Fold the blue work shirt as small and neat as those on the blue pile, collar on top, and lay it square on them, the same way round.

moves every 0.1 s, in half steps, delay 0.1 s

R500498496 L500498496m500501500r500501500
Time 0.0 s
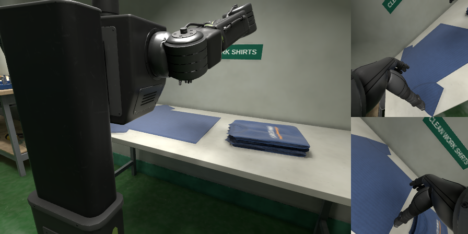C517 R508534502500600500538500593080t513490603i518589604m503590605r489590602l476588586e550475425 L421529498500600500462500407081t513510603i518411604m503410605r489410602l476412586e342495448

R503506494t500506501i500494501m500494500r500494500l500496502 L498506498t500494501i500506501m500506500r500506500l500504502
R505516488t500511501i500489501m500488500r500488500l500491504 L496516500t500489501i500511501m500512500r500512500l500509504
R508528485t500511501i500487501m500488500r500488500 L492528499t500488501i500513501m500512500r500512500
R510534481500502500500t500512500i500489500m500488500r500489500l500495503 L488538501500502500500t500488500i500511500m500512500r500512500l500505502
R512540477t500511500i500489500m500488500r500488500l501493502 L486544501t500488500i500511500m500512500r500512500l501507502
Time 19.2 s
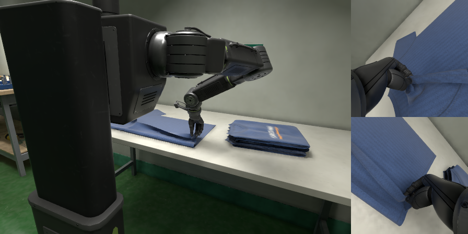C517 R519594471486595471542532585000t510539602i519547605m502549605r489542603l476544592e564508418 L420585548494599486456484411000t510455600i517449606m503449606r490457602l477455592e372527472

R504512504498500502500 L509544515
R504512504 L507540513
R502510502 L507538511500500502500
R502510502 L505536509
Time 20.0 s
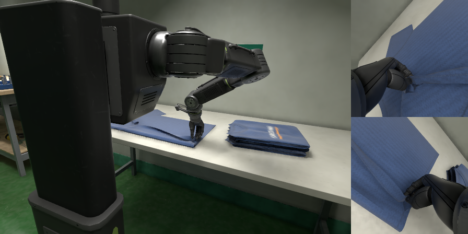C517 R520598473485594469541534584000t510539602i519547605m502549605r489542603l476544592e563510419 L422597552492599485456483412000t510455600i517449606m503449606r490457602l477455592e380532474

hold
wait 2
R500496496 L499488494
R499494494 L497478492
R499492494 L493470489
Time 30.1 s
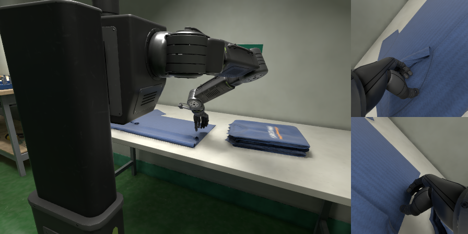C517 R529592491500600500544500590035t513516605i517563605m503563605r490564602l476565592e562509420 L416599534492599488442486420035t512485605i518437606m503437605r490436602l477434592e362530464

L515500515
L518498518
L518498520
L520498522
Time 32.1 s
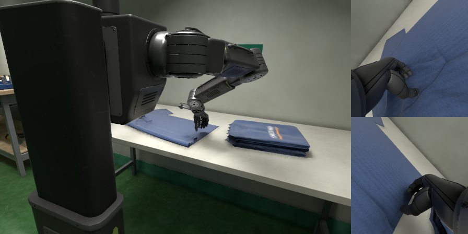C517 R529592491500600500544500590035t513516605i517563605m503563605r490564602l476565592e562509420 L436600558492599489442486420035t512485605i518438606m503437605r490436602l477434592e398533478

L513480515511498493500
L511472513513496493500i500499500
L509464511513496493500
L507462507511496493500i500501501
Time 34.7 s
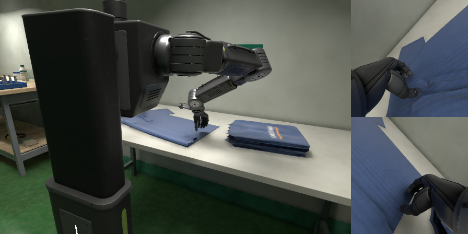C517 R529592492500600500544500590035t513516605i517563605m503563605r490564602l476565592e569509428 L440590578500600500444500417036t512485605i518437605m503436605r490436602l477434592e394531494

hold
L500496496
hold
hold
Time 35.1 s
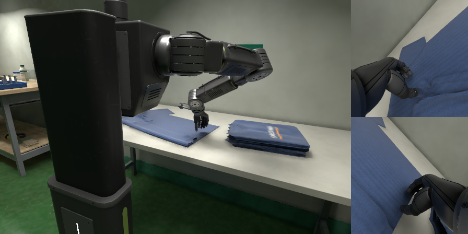C517 R529592491500600500544500590035t513516605i517563605m503563605r490564602l476565592e569509428 L440590578500600500444500417036t512485605i518437605m503436605r490436602l477434592e394531494

hold
R497500492500502500500t500502500r500497500l500498500 L498500496t500503500i500496500m500497500r500496500l500497500
R491498485498504502500t500507499i500498500m500498500 L498500496498500502500
R484498476498506502500t500502500r500498500 L496500496t500503500
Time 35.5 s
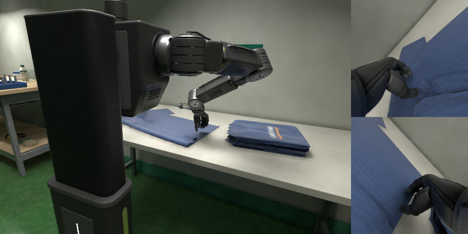C517 R529592491500600500544500590034t513517605i517563605m503563605r490562602l476564592e569509428 L440590578500600500444500417039t512486605i518435605m503435605r490434602l477433592e394531494

R481498472496508502500t500505499i500498500 L496500496498500502500i500499500
R477500468496508502500t500498500m500499500 L496502496498500502500
R475500465496510502500 L494504495496500504500
R475500463496510504500 L494504495496500504500
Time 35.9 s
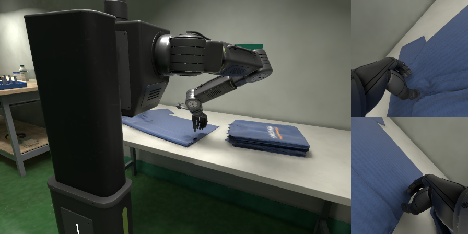C517 R525592486499600498548502588028t513520604i517561605m503561605r490561602l476563592e569510428 L440591578499600498444498417042t512488605i518433605m503434605r490433602l477432592e395531494

R475500463496510504500e495504506 L495504493496500504500
R477500464496508504500 L497504494496500504500
R477500466496508502500 L496504496
R481500470496508502500 L496502496498500502500
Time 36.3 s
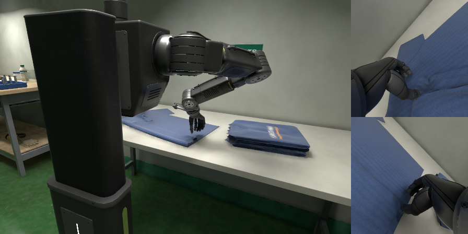C517 R521592480497600496553505585030t513518604i517561605m504561605r490561602l476563592e569511429 L439592578497600496444495417042t512488605i518433605m503434605r490433602l477432592e397531494

R484500474 L496500496498500502500
R490500483498504502500
hold
L500498496
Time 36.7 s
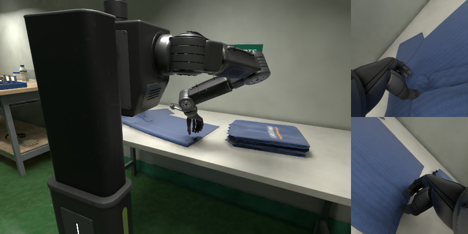C517 R519592477496600494555507583030t513518604i517561605m504561605r490561602l476563592e568512429 L438592577496600494444493417042t512488605i518433605m503434605r490433602l477432592e397530495

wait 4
L498498496
hold
hold
hold
R502502502t500496500i500504500m500504500r500504500l500504500 L505502494
R505506507 L507506493
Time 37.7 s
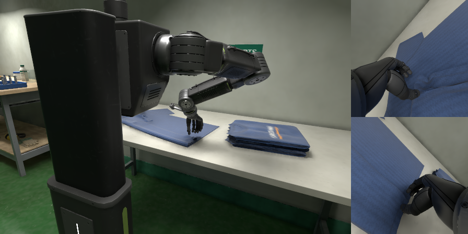C517 R519592477496600494556507583032t513517604i517562605m503562605r490562602l476564592e568512429 L438593577496600494444493417042t512488605i518433605m503434605r490433602l477432592e397531495

R509512511m500503500 L511510493
R511516513 L511514493
R509520511 L511518493
R507522509 L509520493
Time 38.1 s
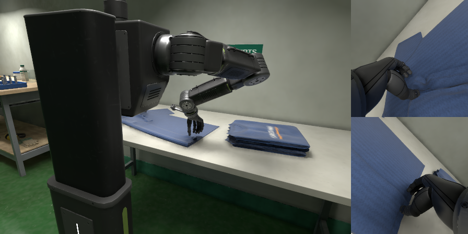C517 R521595479496600494556507583037t513514604i517565605m503565605r490565602l476567592e568513429 L440595577496600494444493417042t512488605i518433605m503434605r490433602l477432592e399532494

R504524504 L507520495
R502524502e491510509 L502520496
R502522500 L500518496
R500518500 L498514496
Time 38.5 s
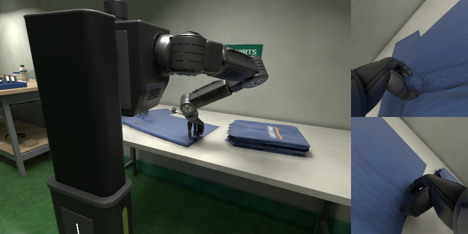C517 R521599480496600494556507583038t513514604i517565605m503565605r490565602l476567592e567515430 L441599577496600494444493417042t512488605i518433605m503434605r490433602l477432592e401533494

R500512498 L500508496
hold
hold
Rt500503500i500498500m500497500r500497500l501498500 Lt500497500i500503500m500503500r500503500l500501500
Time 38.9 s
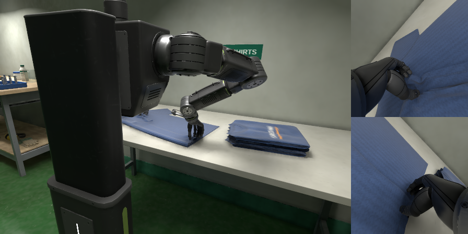C517 R521600480496600494556507583038t513514604i517565605m503565605r490565602l476567592e566516431 L441600577496600494444493417042t512488605i518433605m503434605r490433602l477432592e402534494

Rt500504500i500499500m500499500r500494500l501494500 Lt500495500i500505500m500505500r500505500l500503500
Rt500508499i500496500m500498500 Lt500498500i500501500m500501500r500506500l500505500
Rt500501500i500499500r500498500l500498500 Lt501493499i500502500m500501500r500506500l500506500
Rt500504500i500497500m500497500r500497500l500497500 Lt501488498i500505499m500503499r500505500l500505500
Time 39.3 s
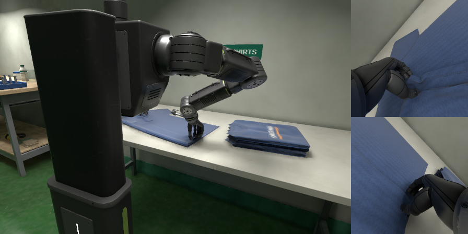C517 R521600480496600494556507583029t513520604i517562605m503563605r490560602l477562592e566516431 L441600577496600494444493417036t513484605i518436605m503436605r490439602l477437592e402534494

Rt500497501i500499500m500499500r500503500l500502500 Lt501486497i500507499m500504499
Rt500500501i500498500m500498500r499500500l500499500 Lt501489498i500507499m500504499r500502500l500503500
Rt500502500r500496500l500496500 Lt500493499i500505500m500504500r500503500l500504500
Rt501508498i500496499m500497499 Lt500495499i500504500m500504500r500504500l500504500
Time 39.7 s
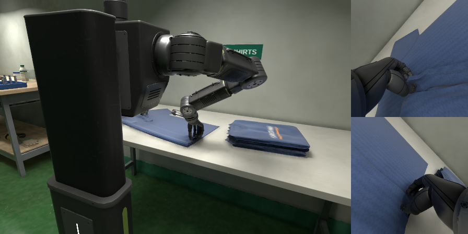C517 R521600480496600494556507583028t513520605i517560605m504560605r489559602l477560592e566516431 L441600577496600494444493417015t514470602i518445604m503441604r490443602l476441592e402534494

Rt500503500i500496500m500495500r500497500l500498500 Lt500496499i500504500m500504500r500504500l500504500
Rt500502500i500499500m500499500r500498500l500498500 Lt500496499i500504499m500504499r500504500l501504500
Rt500506499i500498500m500499500 Lr500503500
Rt500502500i500497500m500496500r500498500l500497500 Li500502500m500503500r500503500l500503500
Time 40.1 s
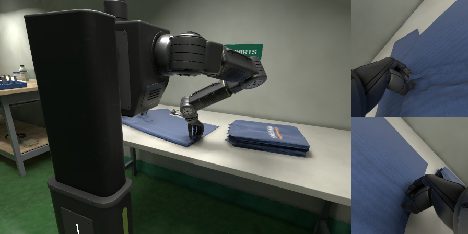C517 R521600480496600494556507583019t513525604i517557605m504557605r489555602l477557592e566516431 L441600577496600494444493417006t514466601i518449604m503446604r490448602l477446592e402534494

Lt500498500i500502500
Rt499497500m500499500r500498500 Lt500497500i500503500m500502500r500502500l500502500
Rt500504499i500499500m500500499r500497500l500497500 Lm500502500r500502500l500502500
Rt501510497i500496499m500499499r500497500 Li500503500m500502500r500502500l500502500
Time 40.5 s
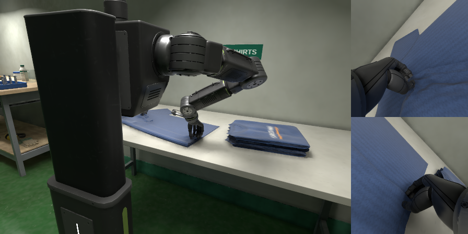C517 R521600480496600494556507583015t513526604i517554605m504554605r489552602l477554592e566516431 L441600577496600494444493417003t514464602i518450604m503448604r490450602l477449592e402534494

Rt501513496i500495498m500497499 Lt500499500i500502500m500502500r500502500l500502500
Ri500496499 Lm500502500r500502500l500502500
Rt500505499 Lt500495499i499504499m500503500r500502500l500502500
Ri500499500r500499500l500499500 Lt500494498
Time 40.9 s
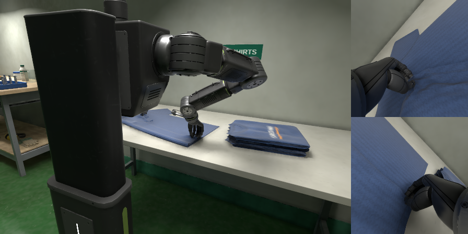C517 R521600480496600494556507583001t514538601i517550604m504552604r489550602l477552592e566516431 L441600577496600494444493417001t514464602i517451605m503451605r490453602l476452592e402534494

Rt500502500i500498500m500499500 Li500505498m500503499r500502500l500502500
Rt500502499i500497499r500498500l500498500 Lt500494498i500506498
Rt500503499m500498500
hold
Ri500497499r500499500 Lm500503499
Ri500496499l500499500 Lr500501500
R500496498t500503499 L498494496t500493497
R500494498 L499488494l500501500
R500490498m500499500r500499500 L497478494
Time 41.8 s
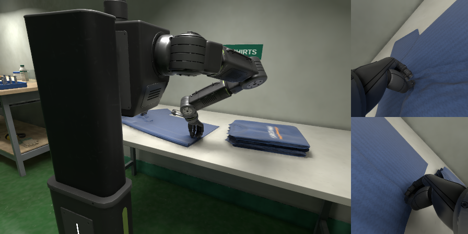C517 R521600480496600494556507583000t514538601i518550604m504549604r489548602l477549592e567516430 L441600577496600494444493417000t514464602i518451605m503452605r490456602l476453592e402533494

R498486496t500504499 L497470492
R498484496 L495464489
R498482496i500495499l500499500 L493462487
R498482496m500499500 L491460485
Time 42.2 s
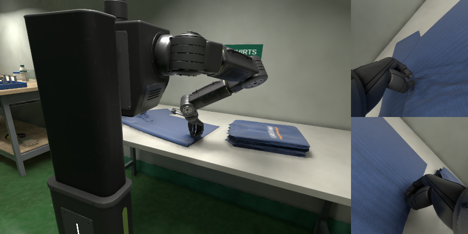C517 R521598480496600494556507583000t514538601i518550604m504549604r489547602l477549592e567515430 L440596576496600494444493417000t514464602i518451605m503452605r490456602l476454592e396532494

R499480494r500499500 L491458485
R497480492t500505499l500499500 L490458483
R497482490t500505498i499495498 L488458481
R495482489m500498500r500499500 L488462479
